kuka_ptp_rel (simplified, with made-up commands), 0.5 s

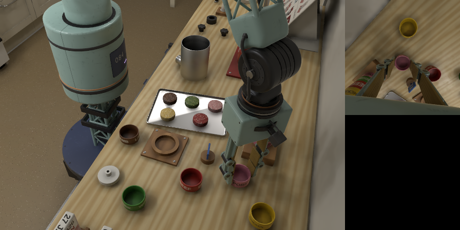R joints 32 46 100 0 34 19, 705 -424 42, 0 0 -100, -77 -64 0, 57. Torso joints 154. Camera 702 -941 734, -24 66 -71, 94 34 1

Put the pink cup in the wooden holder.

PTP_REL {A1 1.63, A2 -6.54, A3 5.46, A4 0.41, A5 1.08, A6 -5.55}
GRIP(52.1)
